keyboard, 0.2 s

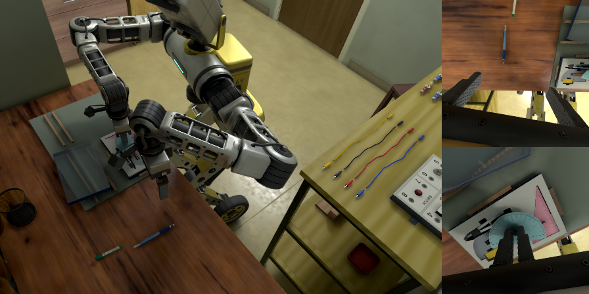R -252 849 708, 0 100 1, -37 -1 93, 9. L -104 682 450, 0 100 0, -47 0 88, 110. Base. Camera 1586, 7 77 63, 100 -9 0

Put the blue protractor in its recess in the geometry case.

R> d28 f4 s25 q11 x3
